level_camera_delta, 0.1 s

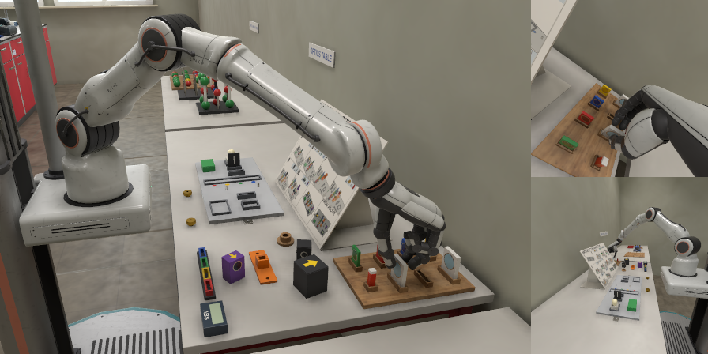R 273 516 768, 0 100 0, 98 0 21, 21, tips 21 46 176, 33 87 178, 9 88 178, -14 57 93, -30 56 85. Base. Camera 592, 0 40 92, 100 1 0

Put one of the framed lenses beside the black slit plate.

R500501500500500500497t501503499i500497499m500499500r500500499l501500499 B500500500
